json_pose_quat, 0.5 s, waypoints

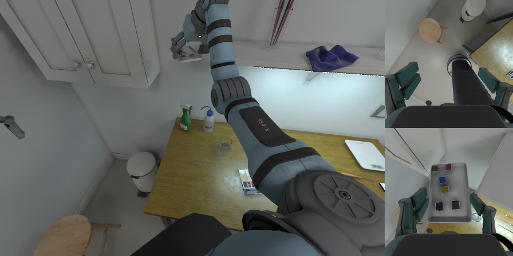R 601 -393 601, 64 -8 -77, -25 -96 -10, 92. L 553 212 522, 0 0 -100, 0 -100 0, 120. Camera 87 -47 822, 57 -41 -71, -58 -81 0
{"right": {"position": [0.601, -0.393, 0.601], "rotation": [0.006, -0.930, 0.136, -0.340], "gripper": 0.092}, "left": {"position": [0.553, 0.212, 0.522], "rotation": [0.000, -1.000, 0.000, 0.000], "gripper": 0.120}}

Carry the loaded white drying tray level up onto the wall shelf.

{"right": {"position": [0.594, -0.499, 0.624], "rotation": [-0.062, -0.890, 0.297, -0.342], "gripper": 0.082}}
